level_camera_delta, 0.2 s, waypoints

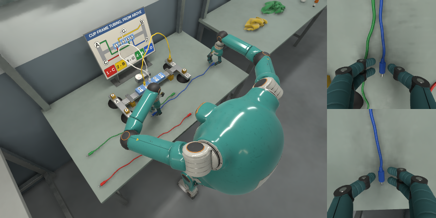R 392 1009 1057, -1 100 3, -71 -3 71, 24, tips 0 -21 146, 12 20 147, -12 20 146. L -48 1012 613, -2 100 1, 70 2 -71, 25, tips 0 22 146, 12 -20 147, -12 -20 147. Base. Camera 1040, 1 85 53, 100 -1 0

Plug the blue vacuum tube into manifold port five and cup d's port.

R499514500501500499501t500499500i500500500m500501501 L500514500500500501499t500500500i500500500m500500500 B500500500
